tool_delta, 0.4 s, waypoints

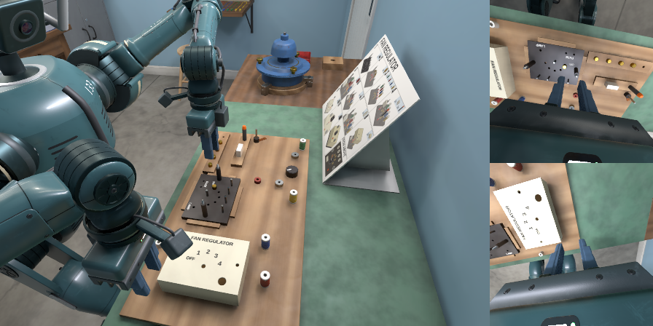R -158 406 219, 0 100 0, -20 0 -98, 30. L -91 418 542, 0 100 -1, 26 1 96, 26. Base. Camera 548, -2 65 76, 100 3 0

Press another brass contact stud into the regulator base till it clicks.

R500500500 L538645549500500555500 B500500500
